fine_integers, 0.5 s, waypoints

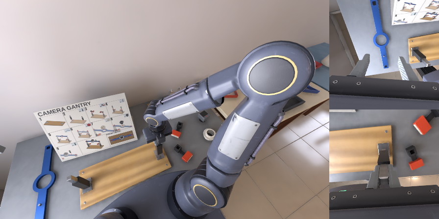R 301 -114 180, 0 0 -100, 0 -100 0, 16. L 439 441 322, 0 0 -100, -27 -96 0, 62. Base. Camera 41 -30 759, 57 -25 -78, -41 -91 0
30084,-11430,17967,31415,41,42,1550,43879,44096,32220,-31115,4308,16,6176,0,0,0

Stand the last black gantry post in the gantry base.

30305,-11411,16896,31414,39,42,0,43881,44085,32228,-31113,4307,17,6176,5,5,0
